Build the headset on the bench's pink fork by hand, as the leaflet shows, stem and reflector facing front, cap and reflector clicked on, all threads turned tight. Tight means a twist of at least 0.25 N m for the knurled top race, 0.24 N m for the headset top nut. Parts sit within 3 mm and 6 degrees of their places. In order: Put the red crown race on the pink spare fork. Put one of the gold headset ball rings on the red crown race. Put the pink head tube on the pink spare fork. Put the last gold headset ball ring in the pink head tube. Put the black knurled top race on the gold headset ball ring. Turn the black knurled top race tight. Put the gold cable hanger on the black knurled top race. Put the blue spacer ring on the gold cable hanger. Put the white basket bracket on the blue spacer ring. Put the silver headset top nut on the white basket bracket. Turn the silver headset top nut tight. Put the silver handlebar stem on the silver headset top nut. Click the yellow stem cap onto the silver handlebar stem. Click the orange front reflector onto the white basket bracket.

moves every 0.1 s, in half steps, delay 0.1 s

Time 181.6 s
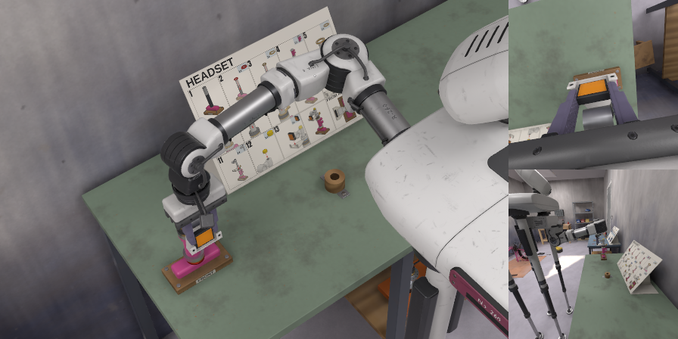C548 R446800476500600500418501443041e517742530

hold
hold
R500502500
hold
hold
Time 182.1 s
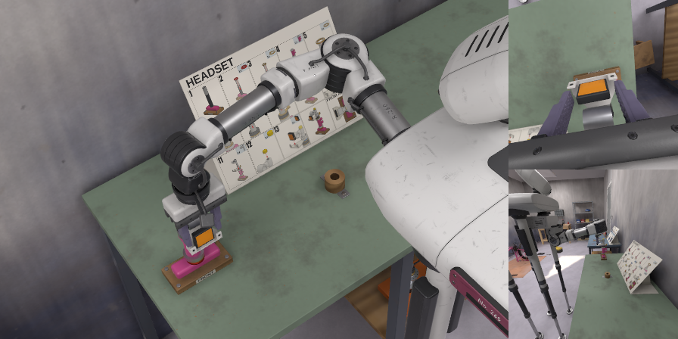C548 R445800476500600500418500443058e517742530

hold
R501478499
R501452499500500500532
R504434496
R507426490
R515418478
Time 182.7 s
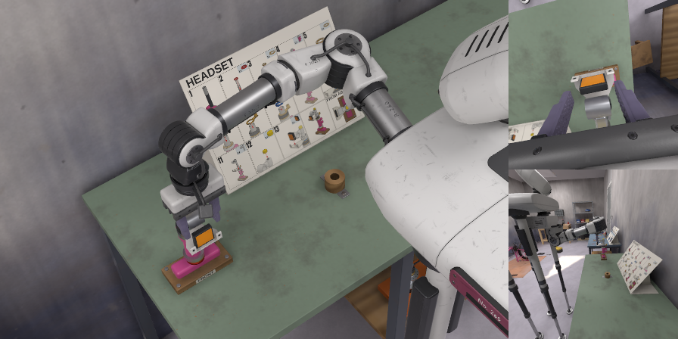C548 R446791476500600500418500443058e518738529

R520418467
R519432471
R512452481
R507478490
R503494497
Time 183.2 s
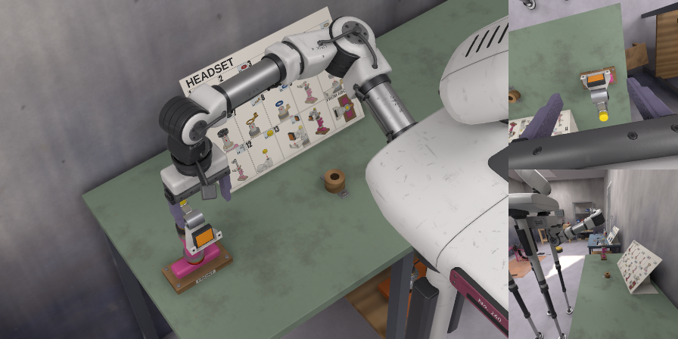C548 R450772469500600500418500443090e519729525

hold
hold
hold
hold
hold
